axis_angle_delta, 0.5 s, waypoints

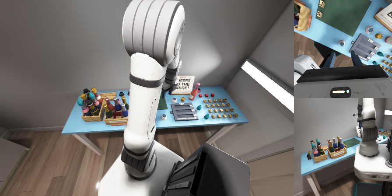R 121 -398 240, 1 1 -100, -35 -94 -1, 50. Base. Head -57 49. Camera -34 84 765, 36 -55 -75, -84 -55 0

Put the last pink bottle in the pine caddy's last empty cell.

position: -8.2 -18.0 0.3; rotation: -0.01 0.02 -1.00 32.0
base: 0.0 0.0 0.0
head: 0.2 0.0
